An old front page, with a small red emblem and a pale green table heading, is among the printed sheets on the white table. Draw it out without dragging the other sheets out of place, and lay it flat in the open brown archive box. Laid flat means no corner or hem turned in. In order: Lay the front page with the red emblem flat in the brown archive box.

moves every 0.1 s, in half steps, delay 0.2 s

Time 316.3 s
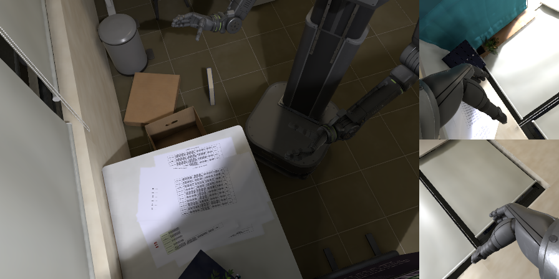C566 R469730461449483416422468554081t513490603i518589604m503590605r489590602l476588586e547693514 L552736355403485518517507598081t513510603i518411604m503411605r489410602l476412586e648707406

hold
Rm500499500
Ri498500500m500484499r500491501l500498501
Ri496500500m500463488r500464495l502480506
Ri496500500m501452468r502446473l505455497
Ri497500500m502463463r502455456l506448474
Rm502483472l504466460
Rr501496480l502488467
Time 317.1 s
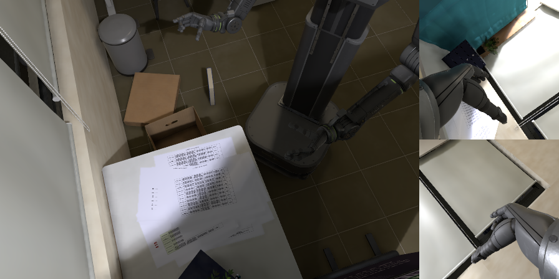C566 R469730461449483416422468554065t513490603i514589604m504546586r490544589l479555590e547693514 L552736355403485518517507598081t513510603i518411604m503411605r489410602l476412586e648707406

Rm500499494l500499487
Rm500500496r500501495l500501495
R501500471500492498500t500506501i500495501 L503500497
R498500428503480495500t500511501i500489501 L509500490499498498500
R495500388506468491500t500512501i500488501 L512500482497498497500
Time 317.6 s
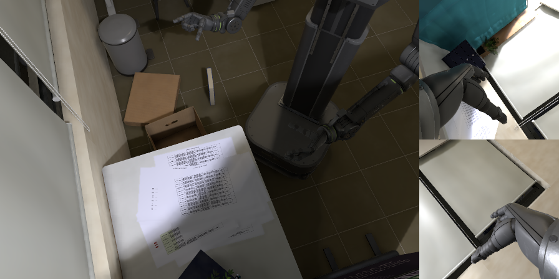C566 R469730461449483416422468554061t513489603i513589604m505536564r492533558l482532552e547693514 L552736355403485518517507598081t513510603i518411604m503411605r489410602l476412586e648707406

R495500365507462487500t500513500i500487500 L515500479495498497500
R494500359509460488500t500512500i500488500 L515500479
R493500355509458488500t500506500i500494500m500500499 L515500479495498497500
R495500355509456488500t501518498i501482498m500500497r500500498l500500498 L515500479
R495500355509456486500t500501500i500499500m500499500r500500501l500499500 L515500479495498497500
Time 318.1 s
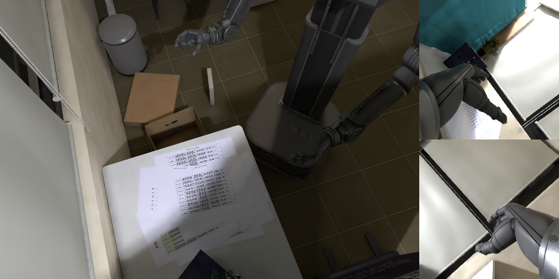C566 R469731438468489406410472534033t513508604i513570605m505537563r492534555l482533550e541695511 L554736352402487517516509598081t513510603i518411604m503411605r489410602l476412586e649706405

R493500355509456486500t500512499i500488499m500500499r500500499l500500499 L515498479497498497500
R493500355509456486500t499495501i499507501m500500502r500500501l500500501 L515498481495498497500
R493500355509456488500 L515498481497498497500
R493500355509456488500m500500501 L515498481495498497500
R493500355511456488500t500497500l501500501 L515498479497498497500
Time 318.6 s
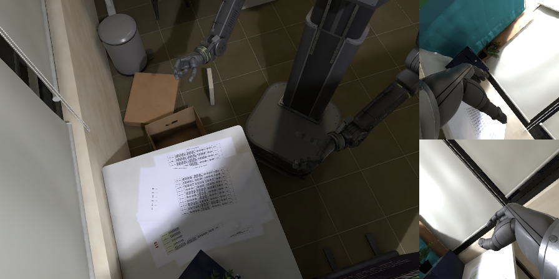C566 R468731408497495400402480504021t513516604i513562605m505536562r492534555l482533549e526699503 L557736348402490516515512598081t513510603i518411604m503411605r489410602l476412586e650706402

R493498353511456486500 L515498479495498497500
R493492353513458489500 L515498479495498497500
R495484355515462489500 L517496481495498497500
R496476357518464492500 L517496481497498497500
R500466358520468494500 L517496481497496497500
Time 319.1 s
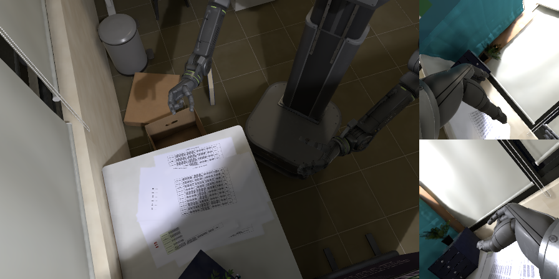C566 R468731378526500403404489474028t512512605i513567606m505536562r492534556l482533550e507699486 L560736343401493515514515598081t513510603i518411604m503411605r489410602l476412586e652705400

R502454361523472497500 L517496481497496497500
R505442366525476500500 L517496481495498497500
R508428370528482504500 L517496481
R510416377531486507500 L517496481494498499500
R514402386534492512500 L515494481
